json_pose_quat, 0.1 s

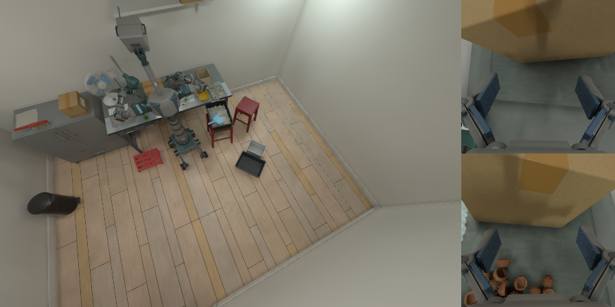R 525 -153 859, 29 76 -58, 94 -13 31, 96. L 565 162 859, 24 -69 -68, -89 13 -44, 96. Base. Camera -1178 74 2327, 31 -25 -92, -54 -84 5
{"right": {"position": [0.525, -0.153, 0.859], "rotation": [0.183, -0.623, -0.633, -0.421], "gripper": 0.096}, "left": {"position": [0.565, 0.162, 0.859], "rotation": [0.118, 0.541, -0.741, 0.380], "gripper": 0.096}, "base": [0.000, 0.000, 0.000]}

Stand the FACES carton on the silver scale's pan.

{"right": {"position": [0.525, -0.151, 0.857], "rotation": [0.183, -0.623, -0.633, -0.422], "gripper": 0.090}, "left": {"position": [0.565, 0.160, 0.857], "rotation": [0.118, 0.541, -0.741, 0.381], "gripper": 0.090}}
